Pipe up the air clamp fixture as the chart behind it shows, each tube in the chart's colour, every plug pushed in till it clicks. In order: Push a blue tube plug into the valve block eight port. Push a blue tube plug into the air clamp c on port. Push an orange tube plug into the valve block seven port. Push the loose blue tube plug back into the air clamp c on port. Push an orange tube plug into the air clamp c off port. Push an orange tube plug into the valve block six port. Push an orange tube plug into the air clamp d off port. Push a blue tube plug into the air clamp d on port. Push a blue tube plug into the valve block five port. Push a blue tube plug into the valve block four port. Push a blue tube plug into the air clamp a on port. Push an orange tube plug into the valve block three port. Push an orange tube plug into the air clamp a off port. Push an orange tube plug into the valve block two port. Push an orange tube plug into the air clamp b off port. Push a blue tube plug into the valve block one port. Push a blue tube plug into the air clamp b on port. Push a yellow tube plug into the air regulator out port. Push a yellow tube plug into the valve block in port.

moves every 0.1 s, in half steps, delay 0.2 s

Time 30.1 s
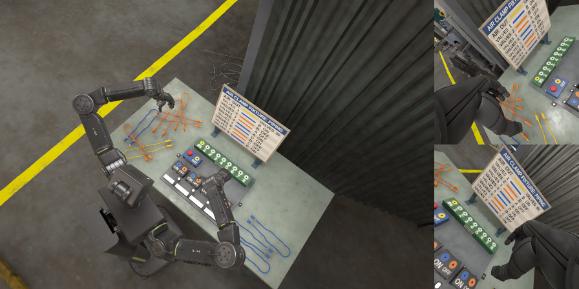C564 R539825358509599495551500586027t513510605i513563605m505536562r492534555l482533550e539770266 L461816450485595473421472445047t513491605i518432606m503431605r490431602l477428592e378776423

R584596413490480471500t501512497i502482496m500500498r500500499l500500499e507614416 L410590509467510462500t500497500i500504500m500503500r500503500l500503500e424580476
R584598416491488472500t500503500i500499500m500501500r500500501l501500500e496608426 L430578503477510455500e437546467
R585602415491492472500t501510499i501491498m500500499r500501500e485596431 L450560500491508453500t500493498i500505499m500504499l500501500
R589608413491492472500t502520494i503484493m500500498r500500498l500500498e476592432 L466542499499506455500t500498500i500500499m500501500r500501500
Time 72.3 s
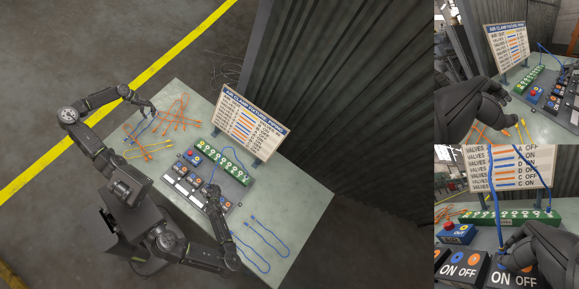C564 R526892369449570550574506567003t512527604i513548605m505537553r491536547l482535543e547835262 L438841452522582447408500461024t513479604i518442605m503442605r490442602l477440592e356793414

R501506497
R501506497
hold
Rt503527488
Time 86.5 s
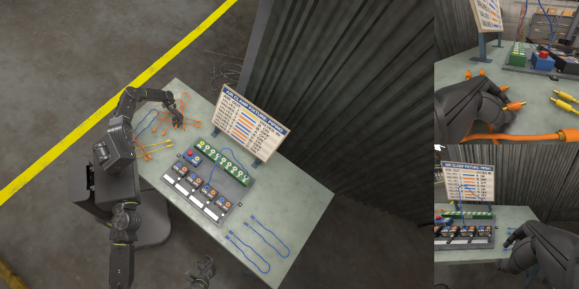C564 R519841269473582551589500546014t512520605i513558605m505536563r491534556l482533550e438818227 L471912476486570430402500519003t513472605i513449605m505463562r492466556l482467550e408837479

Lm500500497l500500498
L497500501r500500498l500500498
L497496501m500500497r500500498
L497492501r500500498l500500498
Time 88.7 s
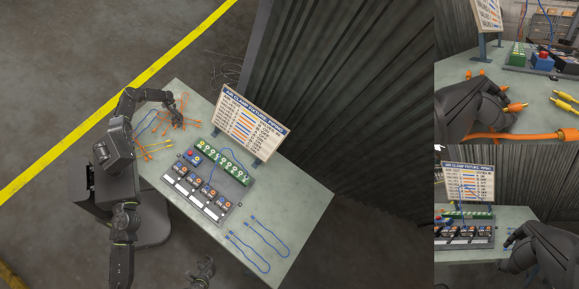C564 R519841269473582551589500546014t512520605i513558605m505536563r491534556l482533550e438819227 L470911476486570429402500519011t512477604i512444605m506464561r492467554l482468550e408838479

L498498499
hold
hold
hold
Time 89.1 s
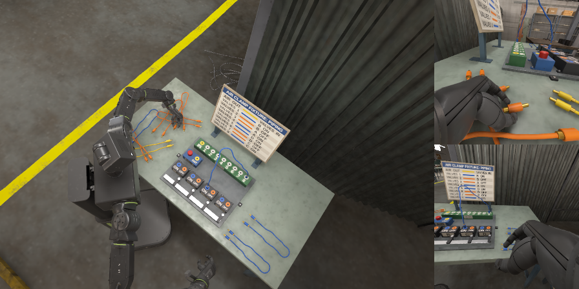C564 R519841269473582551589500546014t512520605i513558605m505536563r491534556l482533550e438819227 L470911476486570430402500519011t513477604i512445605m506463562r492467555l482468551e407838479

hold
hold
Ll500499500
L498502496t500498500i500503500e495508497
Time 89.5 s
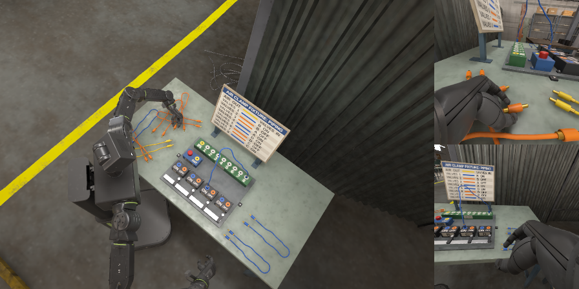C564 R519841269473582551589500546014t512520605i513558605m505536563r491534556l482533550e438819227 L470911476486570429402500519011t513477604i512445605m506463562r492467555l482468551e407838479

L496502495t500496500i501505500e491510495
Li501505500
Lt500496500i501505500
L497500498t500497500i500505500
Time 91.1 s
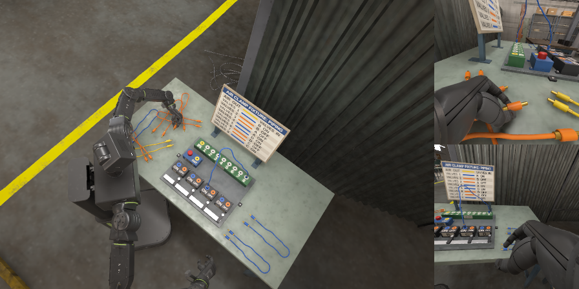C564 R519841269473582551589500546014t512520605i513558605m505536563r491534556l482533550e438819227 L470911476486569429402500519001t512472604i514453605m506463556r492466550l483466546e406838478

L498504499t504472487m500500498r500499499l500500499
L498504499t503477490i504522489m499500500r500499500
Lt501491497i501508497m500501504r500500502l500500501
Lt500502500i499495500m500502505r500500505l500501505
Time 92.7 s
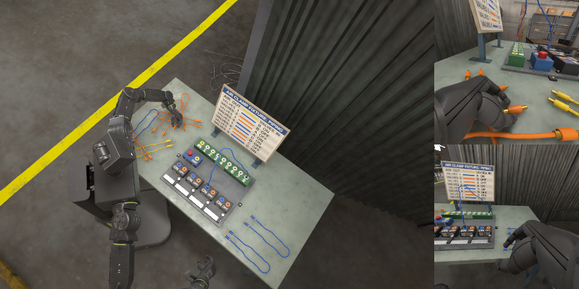C564 R519841269473582551589500546014t512520605i513558605m505536563r491534556l482533550e438819227 L470911476486570429402500519011t512477604i513445605m506463562r492466556l483467551e406838478

Ll499500500
L497502498t500498500i500503500l500500499
L494502499t500495500i500505500
L492502498i500505500
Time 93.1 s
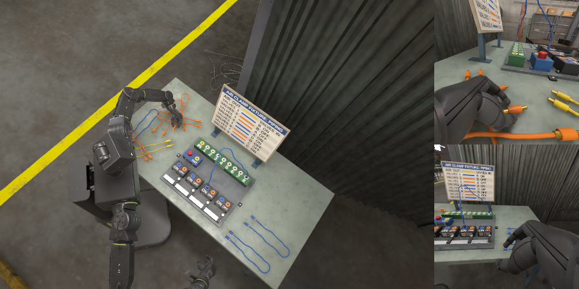C564 R519841269473582551589500546014t512520605i513558605m505536563r491534556l482533550e438819227 L470911476486570429402500519011t512477604i513445605m506463562r492466556l482467551e406838478

Lt501496500i501506500
Lt501500500i500502500
L497496498t501489497i502513496m500500499r499500499l500500499
L498494499t502477492i504523490m500500497r500500497l500500498
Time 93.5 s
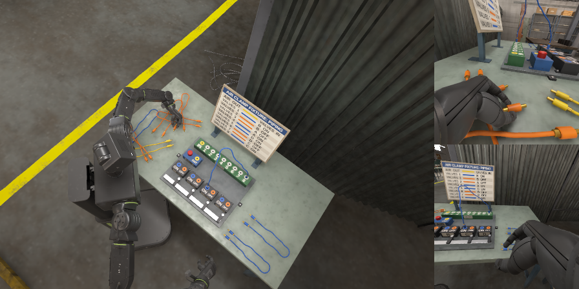C564 R519841269473582551589500546014t512520605i513558605m505536563r491534556l482533550e438819227 L469911476486570429402500519005t512474605i513449606m506463562r492466556l483467550e406838478

L498494499t504471487i506528485
Lm500500497l500500498
Lt503475489i504524488m500500497r500500498l500500498
Lt502483494i503516493r500500498
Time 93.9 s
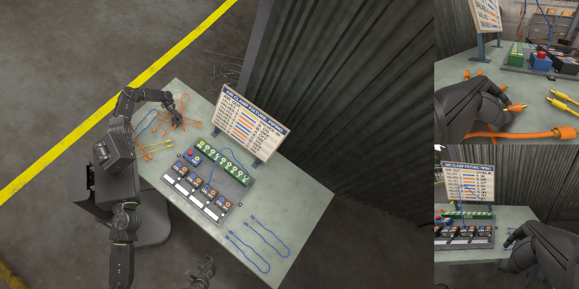C564 R519841269473582551589500546014t512520605i513558605m505536563r491534556l482533550e438819227 L469911475486569429402500519002t512472604i514452605m506463560r492466553l483467548e405838478

Lt502486496i502514495m500500497r500500498l500500498
Lr500500498
L495498492m500500498r499500498l500500498e489502498
L491500480t502485495m500500498r499500498e480500498
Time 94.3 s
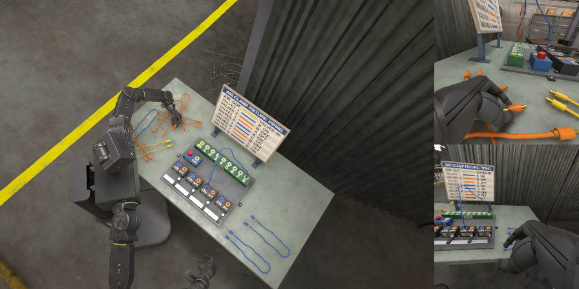C564 R519841269473582551589500546014t512520605i513558605m505536563r491534556l482533550e438819227 L469910475486569429402500519002t512472604i514451606m506463557r492466552l482467547e405838479

L486502468e473496498
L483502462m500499498r500499498l500499498e472494500
L485502463e475494499
L486502468e479494499
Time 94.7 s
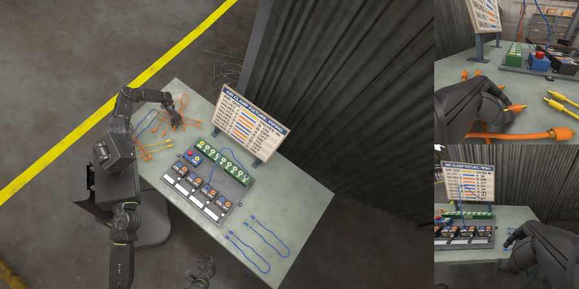C564 R519841269473582551589500546014t512520605i513558605m505536563r491534556l482533550e438819227 L468911473486569429402500519003t512473605i513451606m506463554r491467549l482466545e403837478

L490502478t502486496i503513495m500500501r500499500e487496499
Lt501494498i501505498m500500503r500500503l500500501
Lt501502499i500496499m500503506r500501506l500501504
Lt500505500i498493500m500502507r500501505l500502506
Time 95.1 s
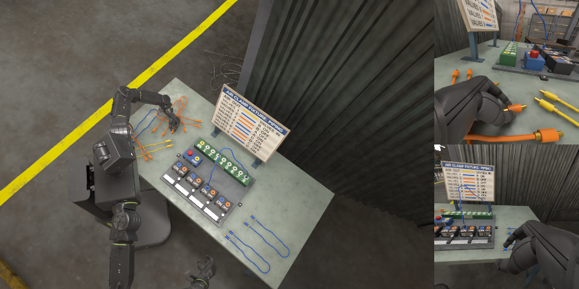C564 R519841269473582551589500546014t512520605i513558605m505536563r491534556l482533550e438819227 L466911468486569429402500519004t512473605i513451606m506462553r492466548l482465543e399836478

Li498493500m499500506
Li499495500r500500502l500500503
Li500499500m500500502r500500502
Lm500500501
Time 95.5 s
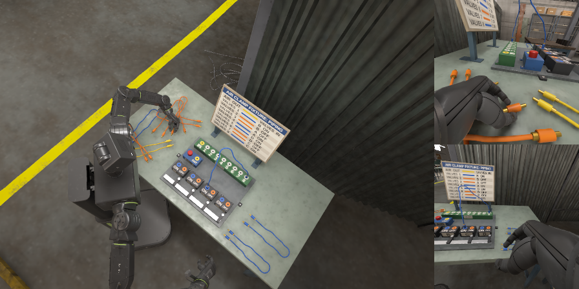C564 R519841269473582551589500546014t512520605i513558605m505536563r491534556l482533550e438819227 L466911467486569429402500519009t512477605i513445606m506464560r492467553l482467548e399836478

L498498499503500499500l501500501
L498494499508500498500
L498494499511500497500
hold
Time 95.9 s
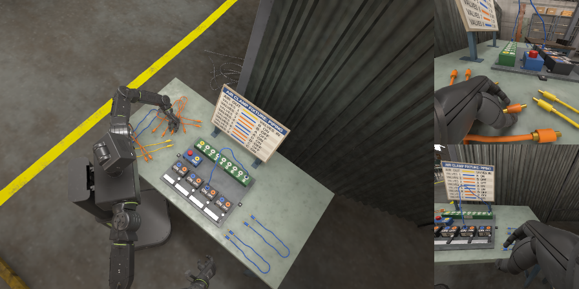C564 R519841269473582551589500546014t512520605i513558605m505536563r491534556l482533550e438819227 L466911467486570429402500519012t512478605i513444606m505464562r492467555l482467550e399836478

hold
hold
hold
L498502503500502500500
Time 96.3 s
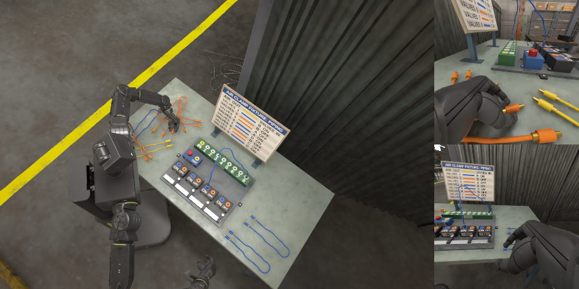C564 R519841269473582551589500546014t512520605i513558605m505536563r491534556l482533550e438819227 L466911467487573433402500519012t512478605i513444606m505463562r492467555l482467550e398833479

L498504508t500496500i500504500
L498504511500502500500t500494500i500506500
L498502511t500494500i500506500
Lt501494500i501507500
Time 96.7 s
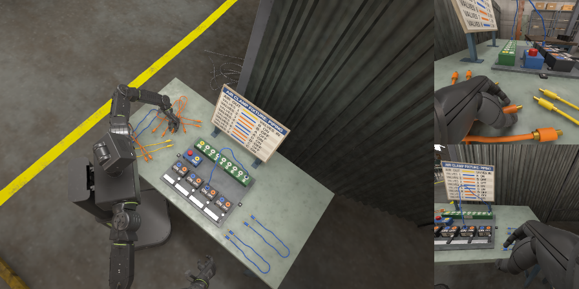C564 R519841269473582551589500546014t512520605i513558605m505536563r491534556l482533550e438819227 L466911468486573433402500520011t512477605i513445606m505463562r492467555l482467550e398834479

L498500503t501494498i501506498
L497496501t502482494i503518493m500500498r500499499l500500498e495506497
L497494501t503472488i505527487m500500497r500500497e492504498
Lt503469486i506529485l500500498
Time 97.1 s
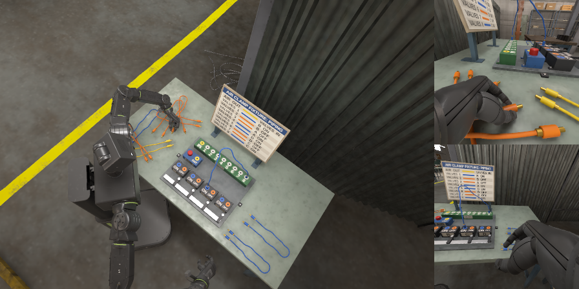C564 R519841269473582551589500546014t512520605i513558605m505536563r491534556l482533550e438819227 L466911469486573433402500520004t513473605i513449606m505463562r492467555l483467550e399835479

Lm500500497r500500498l500500498
L500496500r500500498
Lm500500497r500500498l501500498
Lr500500498
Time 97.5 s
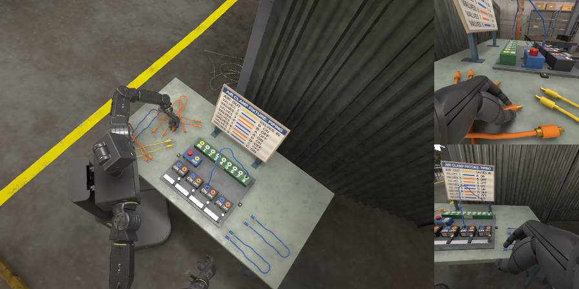C564 R519841269473582551589500546014t512520605i513558605m505536563r491534556l482533550e438819227 L466911469486573433402500520002t512471605i513451606m505463559r492466552l482467548e398836478

hold
L498500499t504473488i505525487m500500499l500500499
L498502499t502486494i502512494m500500502r500500501l500500501
Lt501502499i500497499m500501503r500500503
Lt501508500i500491500m500501504l500499503
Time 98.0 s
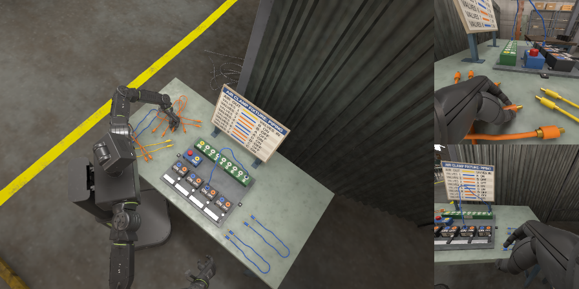C564 R519841269473582551589500546014t512520605i513558605m505536563r491534556l482533550e438819227 L466911469486573433402500520002t512471605i513451606m505463556r492466550l483467546e398836478

Lt501509500i500491500m500501503l500500503
Li499493500m500500502r500500502
L498500503t500502500i499498500m500500502
L498500511m500499501r500500502l500500501
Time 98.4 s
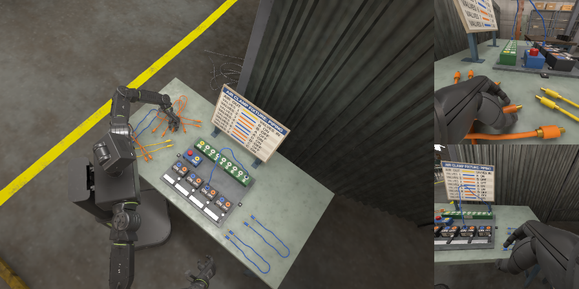C564 R519841269473582551589500546014t512520605i513558605m505536563r491534556l482533550e438819227 L466911469486573433402500520013t513479604i513442605m505464561r492467553l482467549e398836478

L500500512i500501500
L499500509
hold
hold
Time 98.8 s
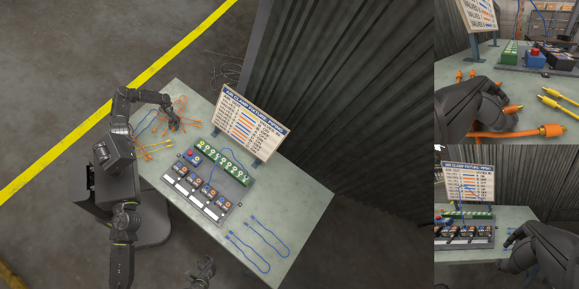C564 R519841269473582551589500546014t512520605i513558605m505536563r491534556l482533550e438819227 L466911471486573433402500520015t513480605i513441605m505463562r492467555l482467550e398837478

hold
L498502503500506500500
L499506506500510500500
L499506509500510500500
L499502509
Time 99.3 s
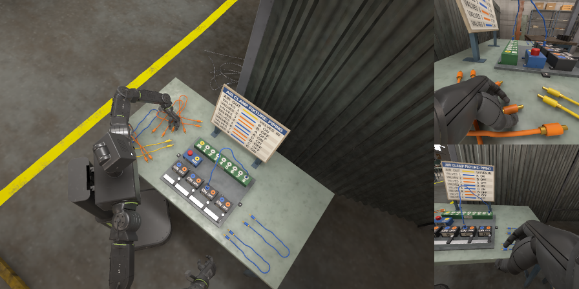C564 R519841269473582551589500546014t512520605i513558605m505536563r491534556l482533550e438819227 L466911471485573433402500521014t513480605i513441605m505463562r492467555l482467550e399837478

Ll500501500
hold
hold
Lt499497500i500502500
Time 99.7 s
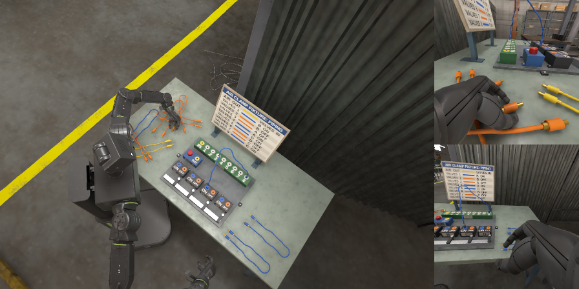C564 R519841269473582551589500546014t512520605i513558605m505536563r491534556l482533550e438819227 L466912472483573434403500525014t513479605i513441605m505463562r492467555l483467550e400840477

Lt499495500i500504500
Li500504500
Lt499495500i500504500
Lt499495500i500504500
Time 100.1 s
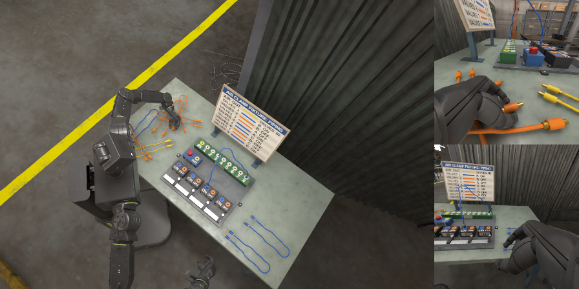C564 R519841269473582551589500546014t512520605i513558605m505536563r491534556l482533550e438819227 L466912472482573434403500525012t513477605i513443605m505463562r492467555l483468550e401840477

Lt499495500i500504500
Lt499495500i500505500
Lt500495498i501505499
Lt501483494i503516494m500500498r499499498l500499499
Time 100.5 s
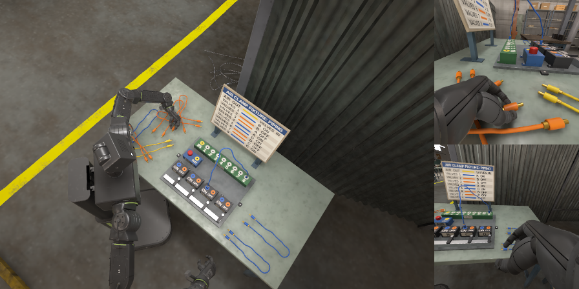C564 R519841269473582551589500546014t512520605i513558605m505536563r491534556l482533550e438819227 L466912472482573434403500525005t513473605i513447605m505463562r492467555l483468550e401840477

Lt502473488i505525488m500500497r500500497l500500498
Lt502477491i504521491
Lt501485495i502513495m500500497r500500498l500500498
Lr500500498l500500498
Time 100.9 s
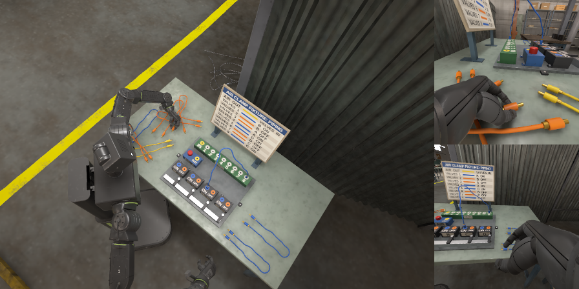C564 R519841269473582551589500546014t512520605i513558605m505536563r491534556l482533550e438819227 L466912472482573434403500525002t513471605i513450605m505463560r492466554l483467549e401840477

L498496499m500500497r500500498
L498494499r500500498l500500498
hold
Lm500500498r500500498l500499498
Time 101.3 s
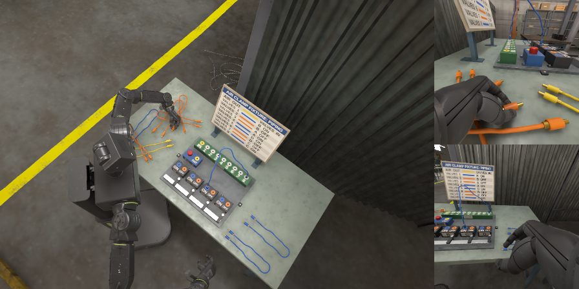C564 R519841269473582551589500546014t512520605i513558605m505536563r491534556l482533550e438819227 L466912472482573434403500525002t514471605i513449605m505463558r492467552l482467547e401840477

hold
hold
Lm500500498r500499499l500499499
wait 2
Lm500499499r499499499l500499499
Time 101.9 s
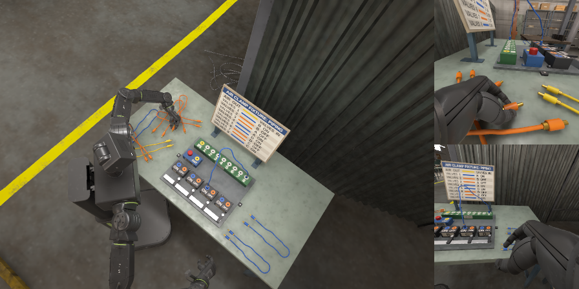C564 R519841269473582551589500546014t512520605i513558605m505536563r491534556l482533550e438819227 L466911472482573434403500525002t513471605i513449605m506463554r492467549l482466544e400839478

L498498499t501480493i503519493e505490503
Lt501479492e511480509
Lr500499499e516472512
Li504520492e514472511
Le517472510
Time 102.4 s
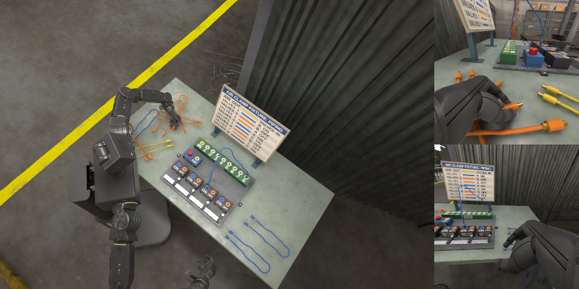C564 R519841269473582551589500546014t512520605i513558605m505536563r491534556l482533550e438819227 L466911472482573434403500526002t513470605i513449606m506462552r491465547l482464543e401838478

Le520476510
L497488501501502498500
L497466501505508499500
L501438498512518496500
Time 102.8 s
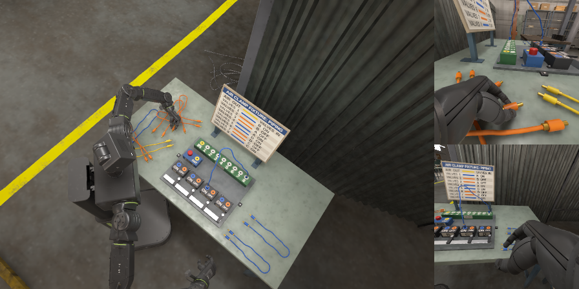C564 R519841269473582551589500546014t512520605i513558605m505536563r491534556l482533550e438819227 L466911472482573434403500526002t513470605i513449606m506462552r492464547l482464543e404834480

L504412493521532492500
L508396491528544489500t502476489i504524489r500499500
L508388491531550484500t503472487i505527487
L508388491532554482500t504469484i506530483
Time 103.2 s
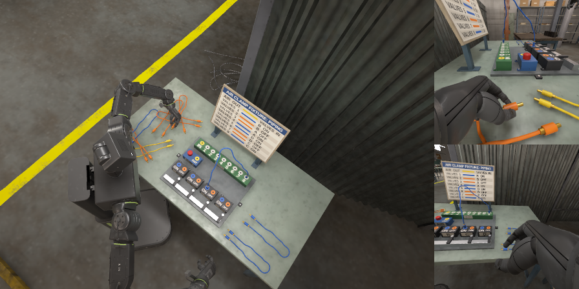C564 R519841269473582551589500546014t512520605i513558605m505536563r491534556l482533550e438819227 L467901472478578442407500537002t513470605i513449606m506462552r492464547l482464543e403826482

L506388490530554481500t505466481i506534480
L504390489529554478500t506463478i508536477
L506392490526554476500t506462476i508537475
L510398487524554472500
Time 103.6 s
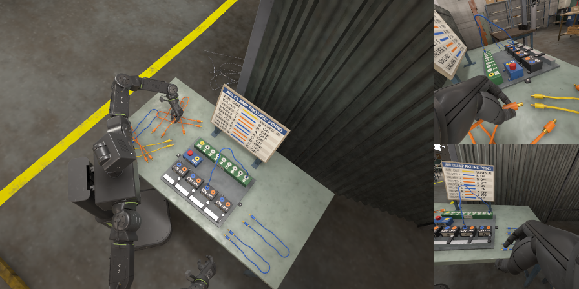C564 R519841269473582551589500546014t512520605i513558605m505536563r491534556l482533550e438819227 L468883471472590465422500563001t513470605i513449605m506462552r492464547l482464543e401815483

L521410480523552469500
L538428471523550465500
L558450462524546461500
L579472454521542457500
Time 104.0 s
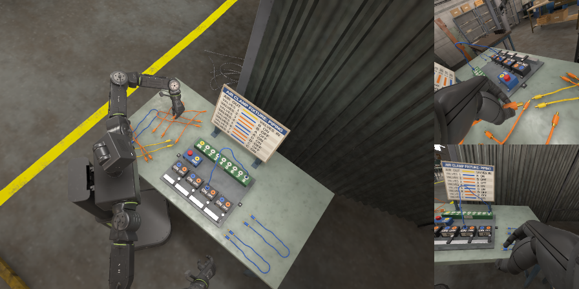C564 R519841269473582551589500546014t512520605i513558605m505536563r491534556l482533550e438819227 L471867469480597487445500583001t512468604i513448606m506462552r492464547l482464543e399808482

L599496443520538451500e554564504
L613514435516534449500e566572500
L624526430516532446500
L628532427514532445500t506464478
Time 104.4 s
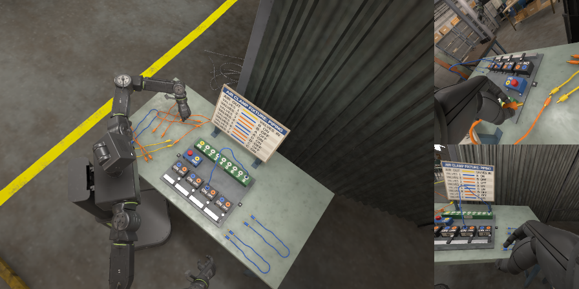C564 R519841269473582551589500546014t512520605i513558605m505536563r491534556l482533550e438819227 L485863462503600501466500594001t512468604i513448606m506462552r492464547l482464543e404815483

L629534425512532444500
L629536425509530442500
L629538428506526443500
L626544429506514443500
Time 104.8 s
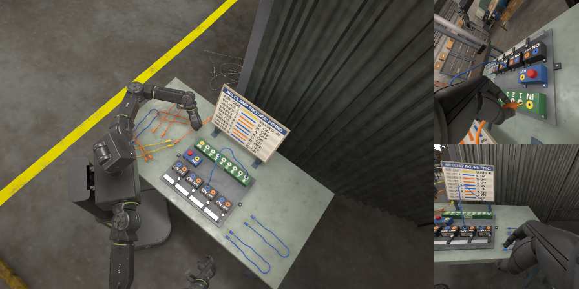C564 R519841269473582551589500546014t512520605i513558605m505536563r491534556l482533550e438819227 L508868451533594505485500599001t513468604i513448606m506462552r492464547l482464543e417828481

L623548431506498443500
L613552435507480449500
L600550438507462457500
L595542435506454466500
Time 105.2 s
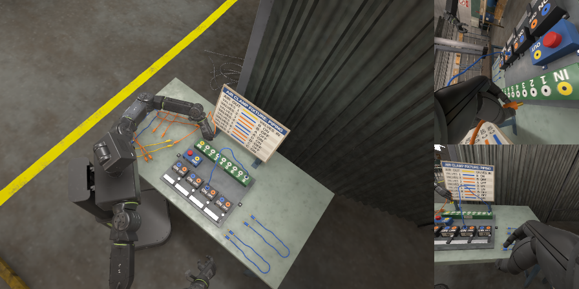C564 R519841269473582551589500546014t512520605i513558605m505536563r491534556l482533550e438819227 L530875439561579505491500600001t513468604i513448606m506462552r492464547l482464543e430841475

L600536422505458473500
L612528411504468481500
L619524403503480488500
L621518400
